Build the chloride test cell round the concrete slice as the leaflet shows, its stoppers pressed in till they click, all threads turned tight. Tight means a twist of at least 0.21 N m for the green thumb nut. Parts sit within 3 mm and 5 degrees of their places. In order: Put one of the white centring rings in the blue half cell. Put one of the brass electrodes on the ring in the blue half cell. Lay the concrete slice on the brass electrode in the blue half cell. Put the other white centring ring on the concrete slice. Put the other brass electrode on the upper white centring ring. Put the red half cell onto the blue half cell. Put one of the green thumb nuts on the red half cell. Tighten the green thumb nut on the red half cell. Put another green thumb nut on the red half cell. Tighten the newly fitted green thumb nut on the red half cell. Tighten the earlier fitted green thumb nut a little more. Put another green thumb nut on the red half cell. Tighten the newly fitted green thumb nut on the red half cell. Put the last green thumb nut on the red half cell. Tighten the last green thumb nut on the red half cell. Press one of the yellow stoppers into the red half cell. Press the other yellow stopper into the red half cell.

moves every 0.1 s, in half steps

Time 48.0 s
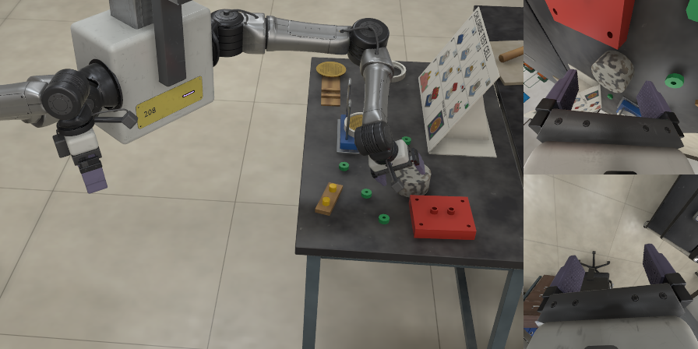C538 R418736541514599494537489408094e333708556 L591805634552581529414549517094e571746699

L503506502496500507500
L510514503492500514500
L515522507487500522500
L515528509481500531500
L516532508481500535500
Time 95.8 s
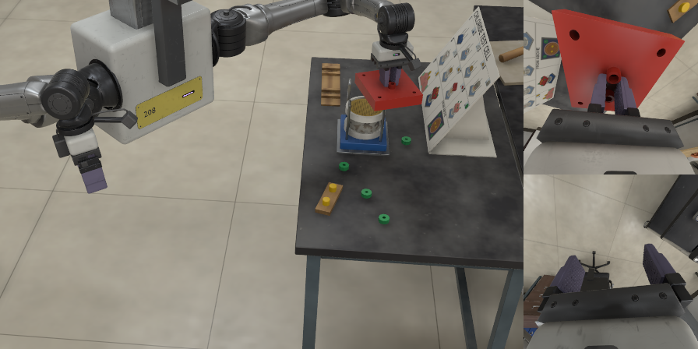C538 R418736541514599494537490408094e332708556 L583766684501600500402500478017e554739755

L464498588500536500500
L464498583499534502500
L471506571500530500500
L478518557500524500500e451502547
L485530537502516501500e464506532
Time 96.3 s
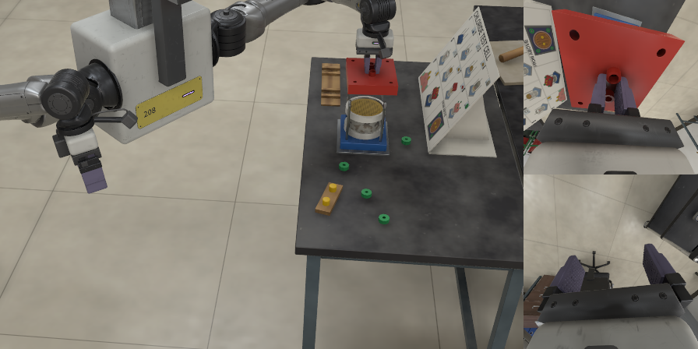C538 R418736541514599494537490408094e332708556 L575770703500600500400500506017e537738773

L491536523500508500500
L497532512500504500500
L500520504
hold
hold
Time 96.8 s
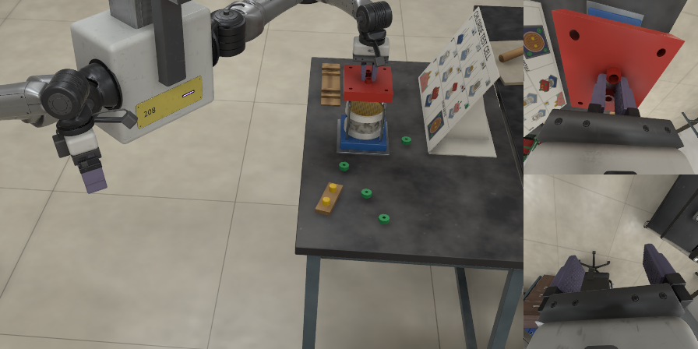C538 R418736541514599494537490408094e332708555 L574776705500600500400500509017e534738776

L502496501
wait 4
L503494499
hold
hold
hold
L500500500
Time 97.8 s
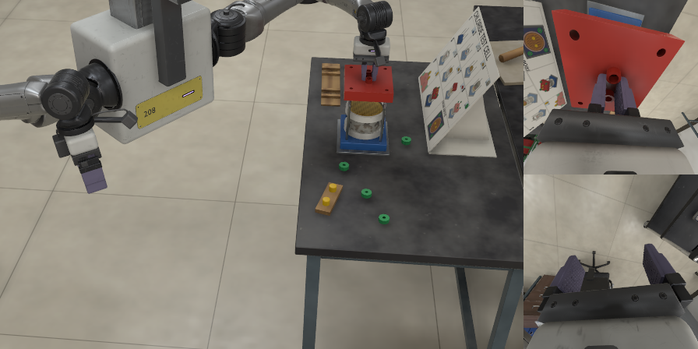C538 R418736541514599494537490408094e333708555 L574776706500600500400500509017e534738776

L500504500
L502508501
L502510501
L502508501
L500504500
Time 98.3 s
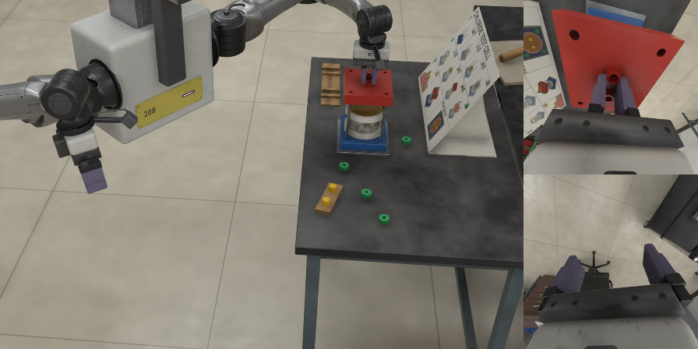C538 R418736541514599494537490408094e333708555 L574779706500600500400500509017e534738776

hold
hold
hold
L502502501
L502510501
L502518501
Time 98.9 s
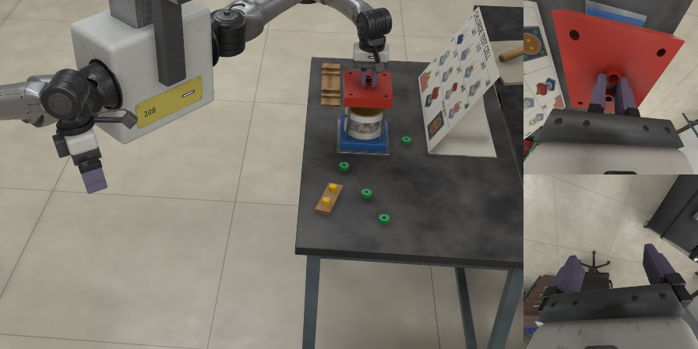C538 R418736541514599494537490408094e333708555 L574782706500600500400500509017e533738776

L502524501
L502528501
L503530499
L501522498
L502512501
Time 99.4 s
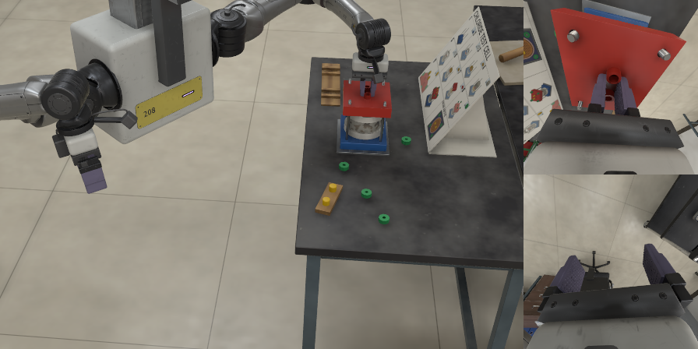C538 R418736541514599494537490408094e332708555 L574789706500600500400500509017e534738776

L502508501
L503506499
L501504498
hold
hold
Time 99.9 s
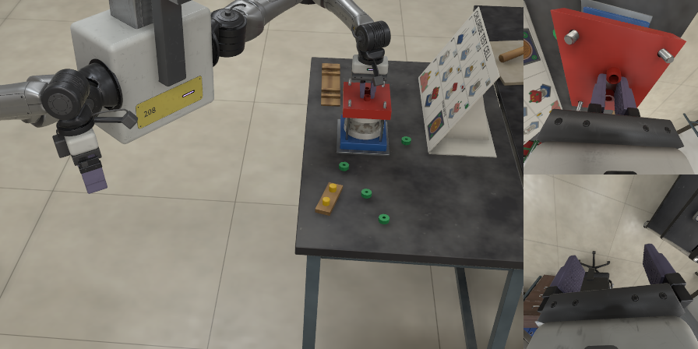C538 R418736541514599494537489408094e332708555 L574790706500600501400500509017e534737776

hold
L503504499497500501512
hold
hold
hold
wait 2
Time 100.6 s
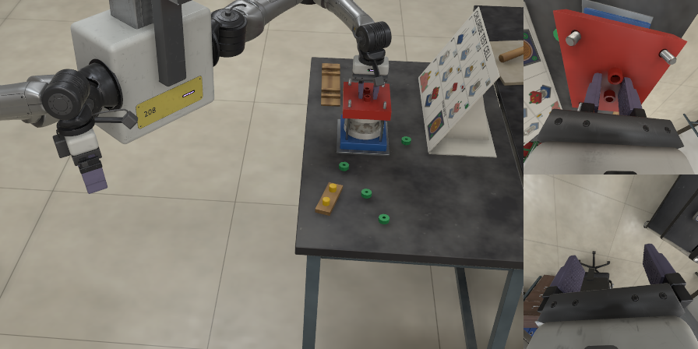C538 R418736541514599494537490408094e332708555 L575791706500600500400500509029e534737776

hold
hold
hold
R500496500 L500496500
R500486500e500486500 L499488502e500492500
